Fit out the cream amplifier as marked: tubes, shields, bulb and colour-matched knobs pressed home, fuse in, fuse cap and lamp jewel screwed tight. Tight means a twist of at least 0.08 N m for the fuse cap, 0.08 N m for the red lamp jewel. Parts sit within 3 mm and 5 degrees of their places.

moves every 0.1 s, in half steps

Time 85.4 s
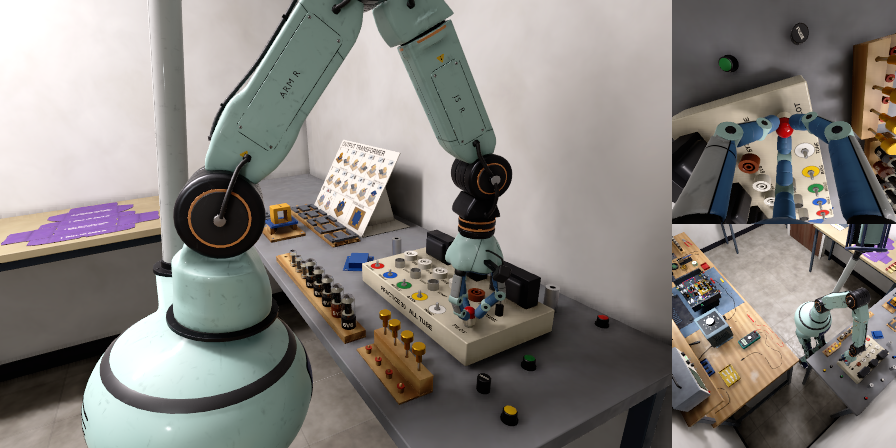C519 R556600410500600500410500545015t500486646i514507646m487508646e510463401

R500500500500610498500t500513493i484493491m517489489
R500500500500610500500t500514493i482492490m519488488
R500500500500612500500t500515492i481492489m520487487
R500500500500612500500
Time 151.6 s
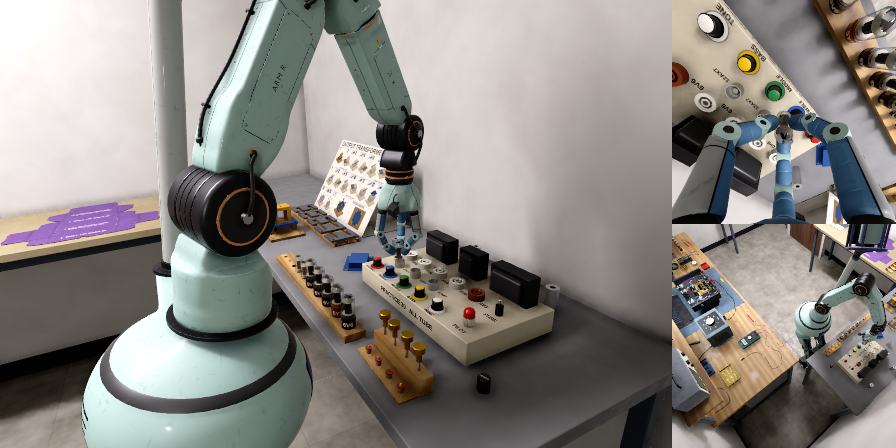C519 R532588456499600500431499573014t500484646i513508646m487507646e492457417

R587512444500524498500
R575514451500520498500
R552516467500514498500
R528516481498508499500
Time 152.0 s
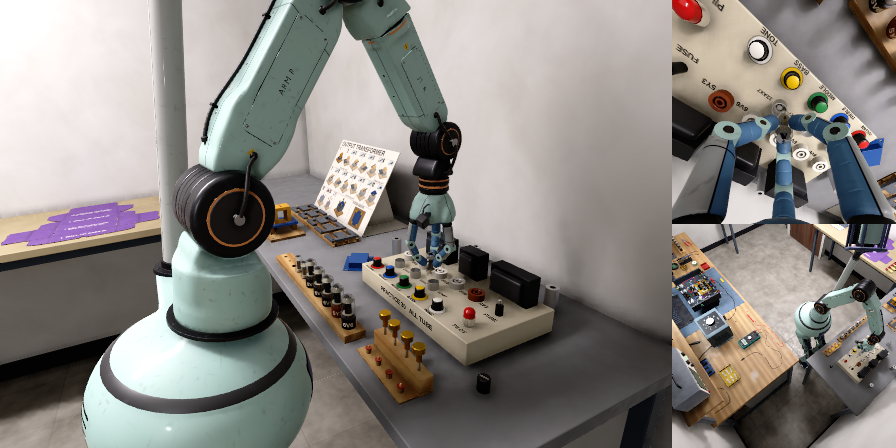C519 R546591447499600501441499581014t500484646i513508646m487507646e500460414

R513510493498504499500
hold
Ri480488487m521491487
hold
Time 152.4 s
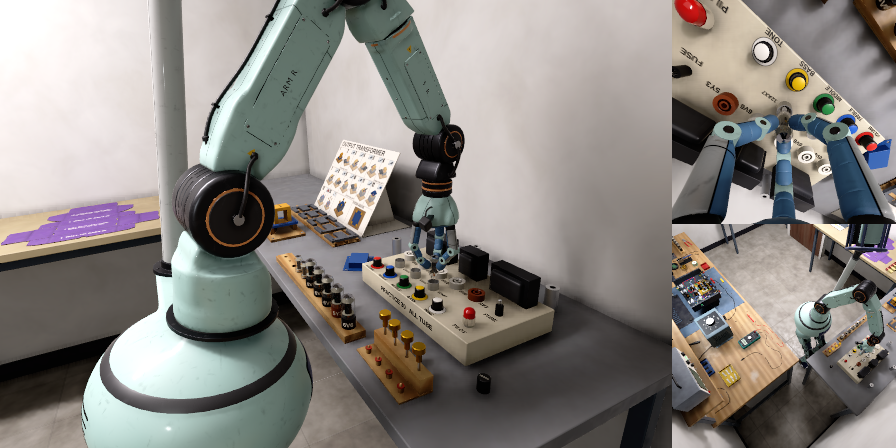C519 R547592446500600500442500582014t500484646i513507647m487507646e502461415

hold
R500504502
R499508504
R499514502
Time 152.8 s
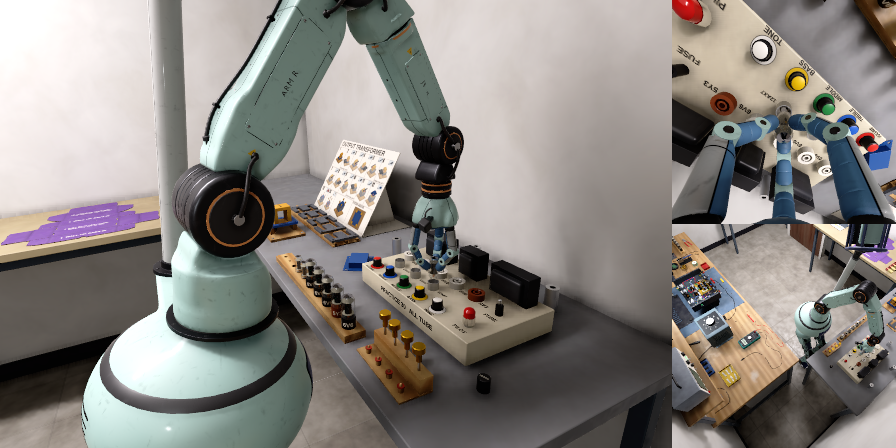C519 R547593447500600500442500582014t500484646i513507647m487507646e502462415

R500518500
R500516500
R500512500
R500508500
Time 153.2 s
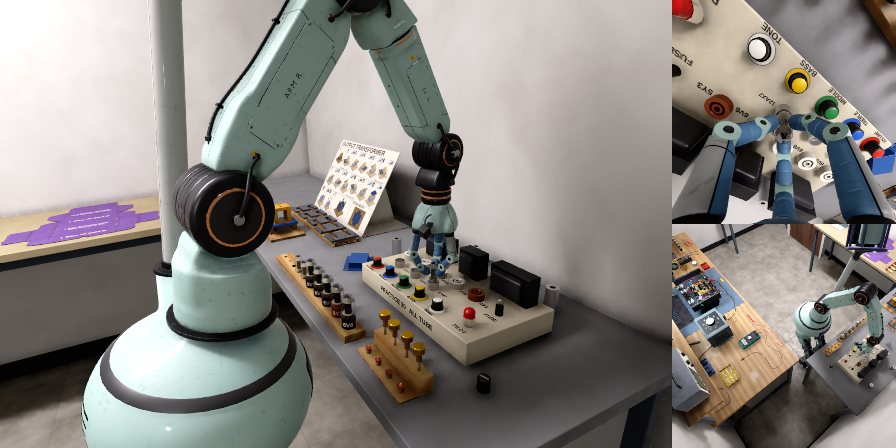C519 R547596447500600500442500582014t500484646i513507647m487507646e504463417

R500506500
hold
hold
hold
R500504500t500522487i471484478m529486479
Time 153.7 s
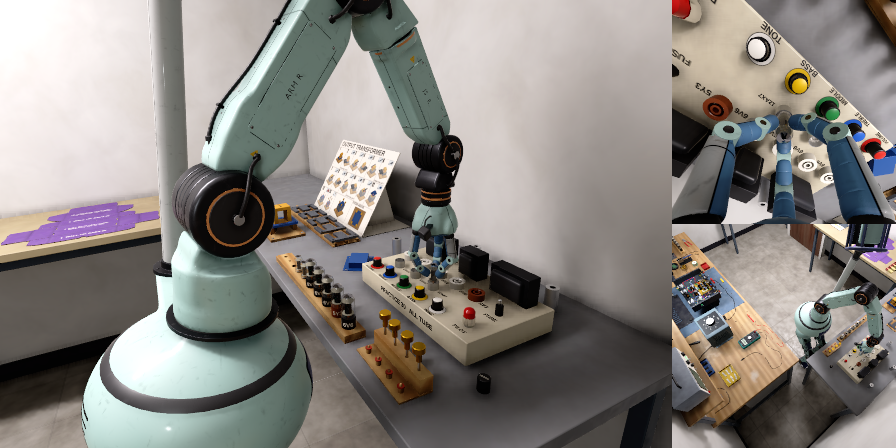C519 R547597447500600500442500582014t500484646i513507646m487507646e505464417

R500508500t500526484i466481472m534483473
R500514500t500526483i466481471m534483472
R500518500
R500524500t500525484
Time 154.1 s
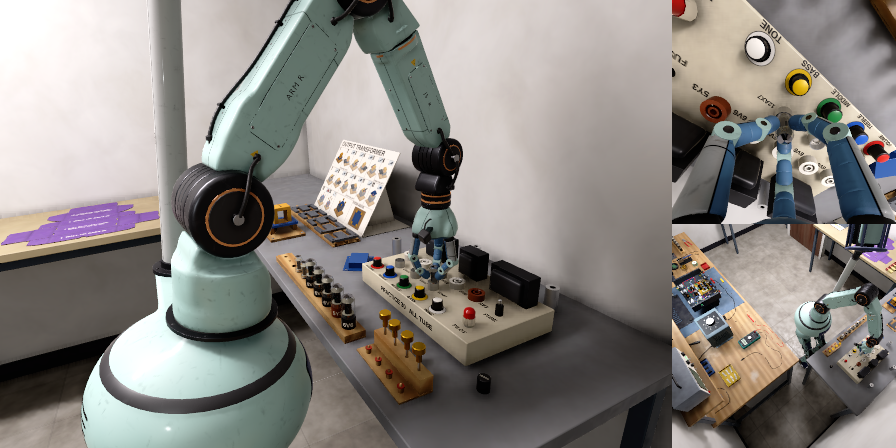C519 R547599447500600500442500582013t500485645i513507646m488507645e506464418

R500528500
R500528500500500500500m532481473
hold
R500518500
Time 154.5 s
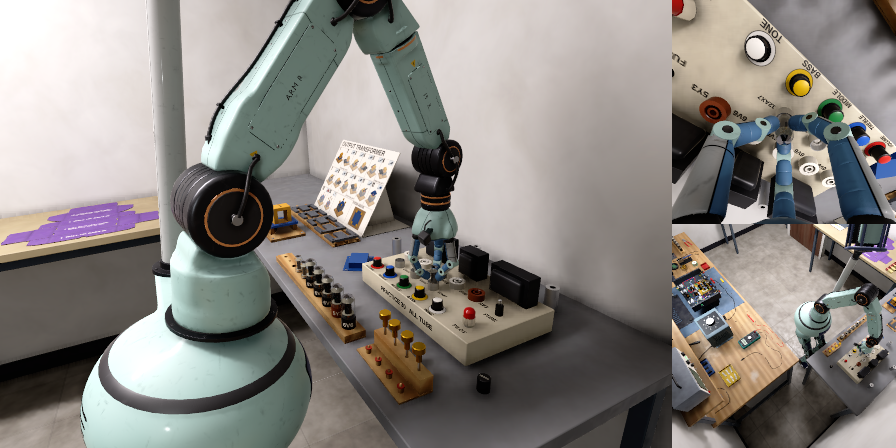C519 R547599447501600500442500582013t500485645i513507645m488507645e506465418

R500508500
R500500500
R500494500
R500492500
